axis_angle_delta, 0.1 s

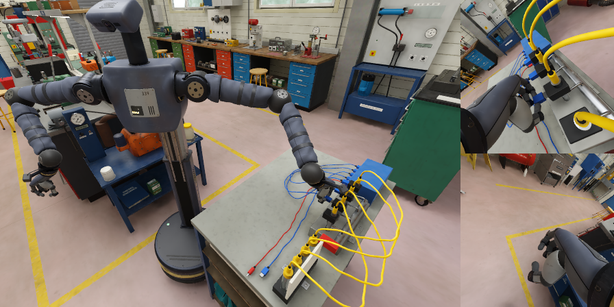R 290 -481 122, 11 3 -99, -4 -100 -4, 17, tips 17 25 106, 17 69 108, 6 43 74, -10 40 66, -21 40 59. L 294 738 127, 7 8 -99, 71 -70 -1, 0, tips 17 -36 106, 18 -64 108, 6 -34 83, -10 -43 56, -22 -41 51. Base. Camera 901 411 807, -81 -7 -59, -6 100 -4

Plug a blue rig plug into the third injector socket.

right position: 0.1 0.0 0.0; rotation: 0.16 0.99 -0.07 0.1; thumb: 0.0 0.0 0.0; index: 0.0 0.0 0.0; middle: 0.0 0.0 0.0; ring: 0.0 0.0 0.0; little: 0.0 0.0 0.0
left position: 0.3 0.2 0.1; rotation: 0.00 0.00 1.00 1.7; thumb: 0.4 -2.8 -2.3; index: 0.8 3.4 -2.9; middle: 0.0 0.0 0.0; ring: 0.0 0.0 0.0; little: 0.0 0.0 0.0
base: 0.0 0.0 0.0
